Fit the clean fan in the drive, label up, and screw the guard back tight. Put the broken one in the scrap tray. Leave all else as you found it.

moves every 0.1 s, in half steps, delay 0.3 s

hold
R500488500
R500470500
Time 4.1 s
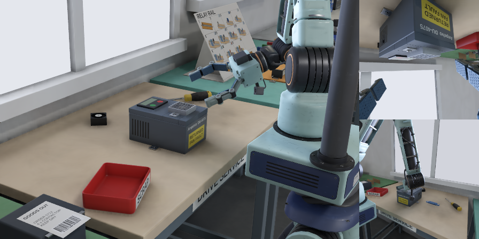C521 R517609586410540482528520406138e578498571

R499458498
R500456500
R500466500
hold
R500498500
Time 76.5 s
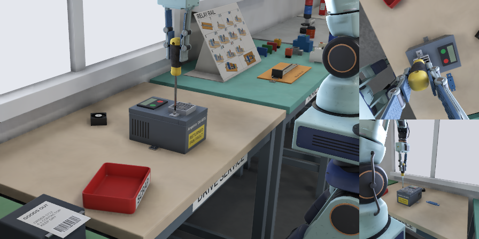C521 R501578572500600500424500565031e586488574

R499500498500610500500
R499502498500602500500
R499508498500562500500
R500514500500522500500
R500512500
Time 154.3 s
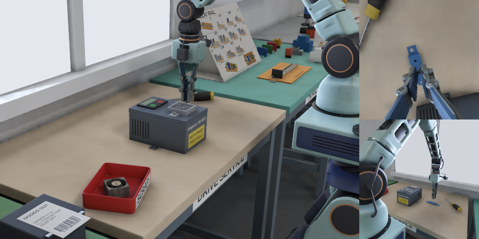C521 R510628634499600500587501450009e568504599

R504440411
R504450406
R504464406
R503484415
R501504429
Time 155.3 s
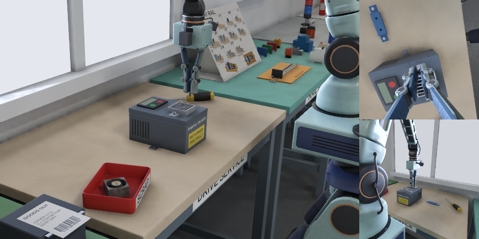C521 R511609592500600500586500450009e583490575

hold
hold
hold
hold
R497502499
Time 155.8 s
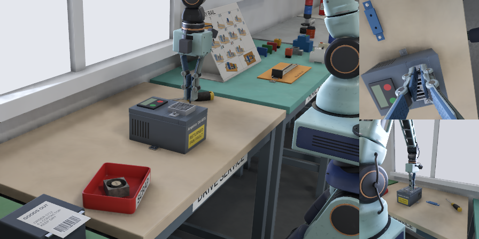C521 R511613591500600500586500450009e581491576

R497506497
R498508496
R500510500
R501510502
R501508502
R500506500
R500506500
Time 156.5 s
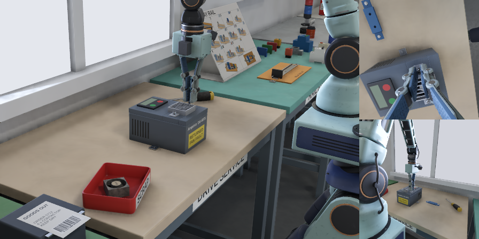C521 R511614591500600500586500450009e580491576

R500506500
Re498502510
R500502500
hold
hold
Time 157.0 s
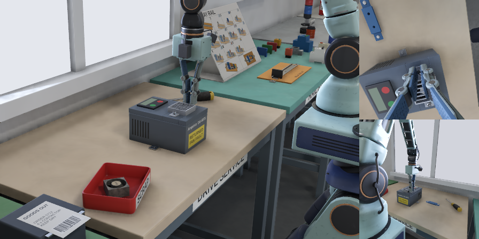C521 R511616591500600500586500450009e579492577

R500500500500500500512
hold
hold
hold
hold
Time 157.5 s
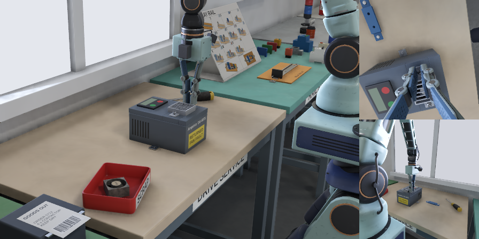C521 R511616591500600500586500450014e579492578

hold
R500480504500496500500
R501458513500490500540
R505452526499480503540
R508460542499468503540
R511476563500452504534
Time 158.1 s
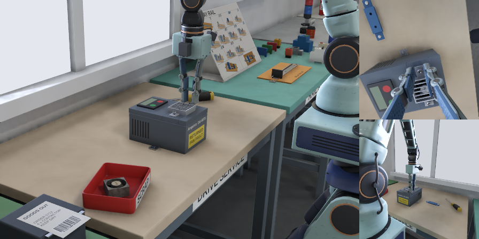C521 R511614592500600500588500452021e580491577

R515492577500440504500
R516504585500436504500
R515512587502434505500
R514516588503432507500
R515518587503432507500
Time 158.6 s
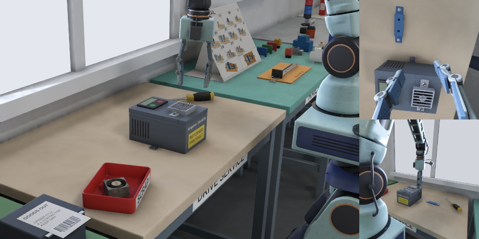C521 R514606608496600499600504492065e586489580

R515520587505432506500
R515520587506432508500
R515520586506434508500
R515520587508434507500
R516522589508432507500e519530566
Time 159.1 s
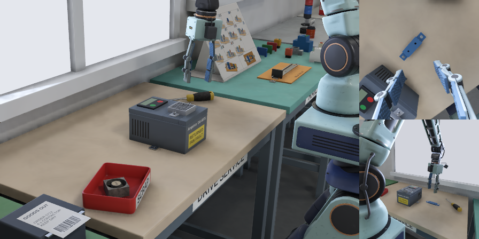C521 R518611632491600497584509553065e586493592

R515520587508432507500e522534569
R515520587509434509500e523536566
R515520586510434508500e524538564
R516524583510436508500
R513528577510442508500
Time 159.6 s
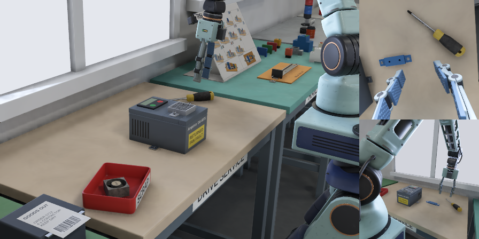C521 R523617656486599496535509593065e590501610

R508536562510452507500
R500540544507466506500
R495542524504480505500
R493540510503490501500
R496524502
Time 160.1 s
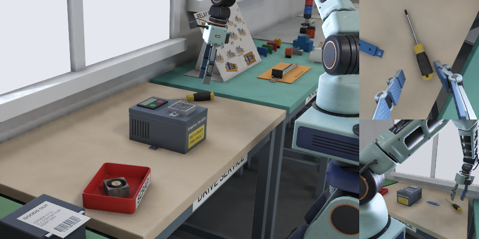C521 R526625676481598495482502598065e596513627

hold
hold
hold
hold
R503510497501502502485
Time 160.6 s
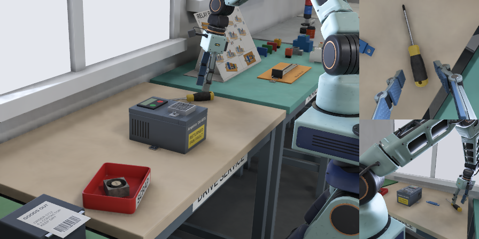C521 R525632679481598495475500597065e595519632

R506522495501504502500
R506528495
R505528498500502500500
R504526498500502500500
R502524499
R500520500
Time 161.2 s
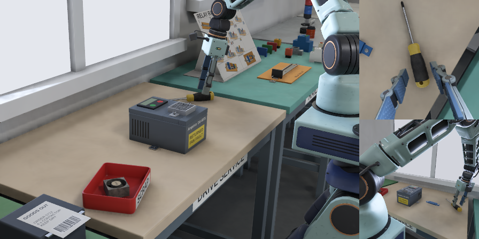C521 R526635678480598496477500597050e595519632

R500516500
R500508500
hold
R500500500500500500476
hold
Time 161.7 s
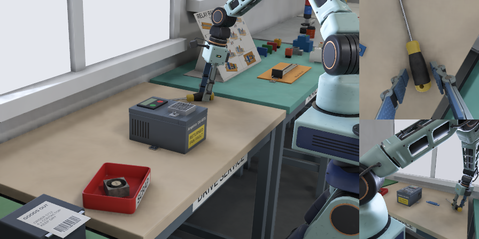C521 R526642678480598496478500598050e595522634

hold
hold
hold
hold
hold
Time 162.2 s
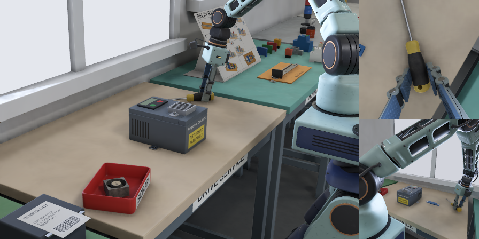C521 R527642678480598496478500598033e595522634

R500500500500500500490
hold
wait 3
R500480500
R499458498
R500442485505494496500
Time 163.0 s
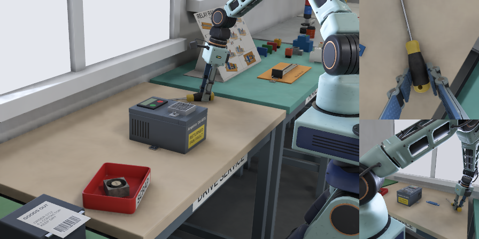C521 R527642678480598496478500598032e595522634

R502436471511486491500
R504434446519478485500
R506436425525468478500
R507440409529460472500
R508442402530456464500
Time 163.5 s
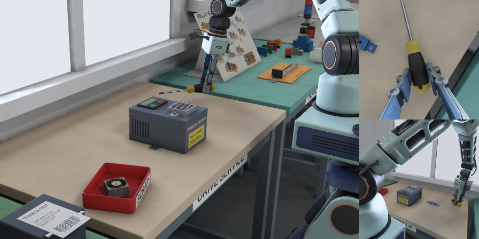C521 R527631674483599499473497596032e595514627

R510440395528456461500
R508442396526456460500
R507444398523458459500
R503450404519464460500
R496464414516472467500
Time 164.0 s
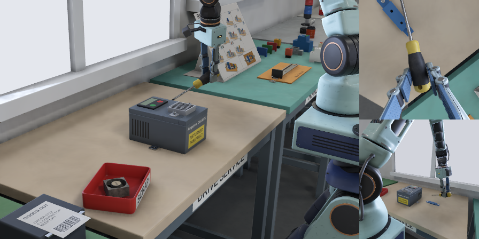C521 R528614650506597524438485577032e588495599

R489476426509480476500
R482488440499490487500e483506497
R477492449491496500500e495504502
R476488456482500508500
R475480454472500515500
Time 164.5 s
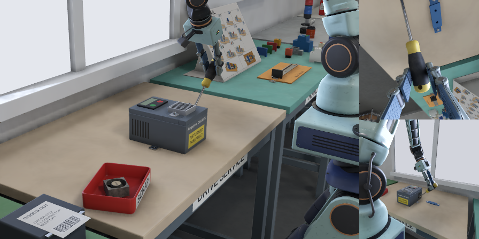C521 R528602625525586545414498552032e583492585

R471472451462500522500
R473470451456500524500
R472472453457500526500
R470478454459500525500
R475484459465500520500
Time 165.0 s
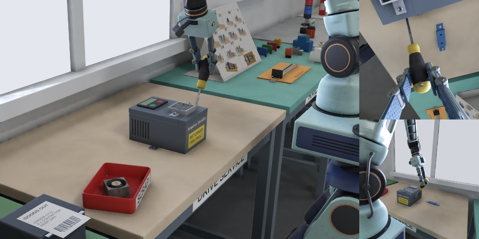C521 R522597612517594528414500550032e587490583

R481488467472500515500
R489492481484500509500
hold
R499500498
hold
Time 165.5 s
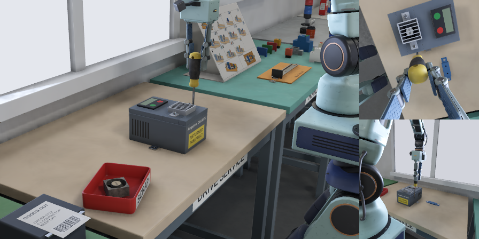C521 R515592600497600495413500550032e595488582

R501500502
R508492512498500501500
R513478523500494500500
R513436523507464497500
R508402514515432495500
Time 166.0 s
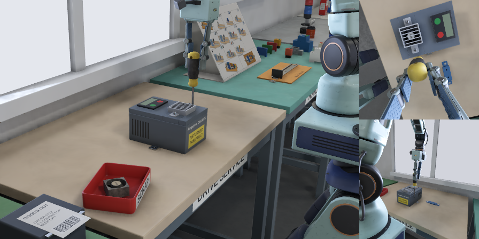C521 R514591600496600493413500550031e595488582

R504416505514416496500
R501452502506412499500
R499478503500414500500
R500488500500420500500
R501494497500450500500
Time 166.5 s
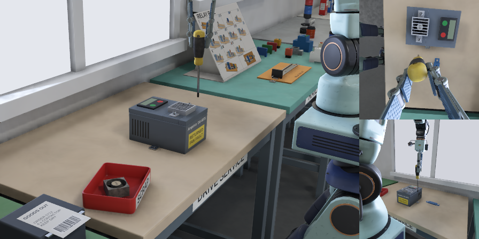C521 R517575604499600499400499509031e599486576

R500498500500482500500
hold
hold
R484500479499500498500
R468502459496500495500
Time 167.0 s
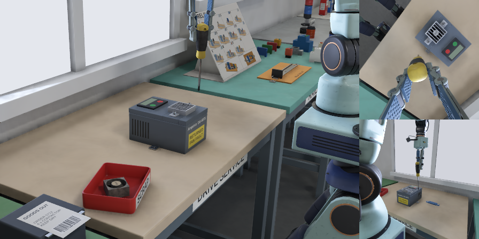C521 R517571604500600499411500455031e599486576

R463508453494500496500
R466514458492500497500
R478516470e480510529
R486514484496500500500
R495508494
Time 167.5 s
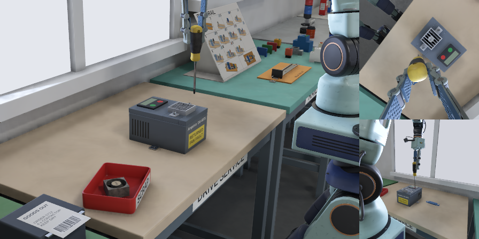C521 R511572597502600497411501455031e595488581

hold
hold
hold
hold
R501502502
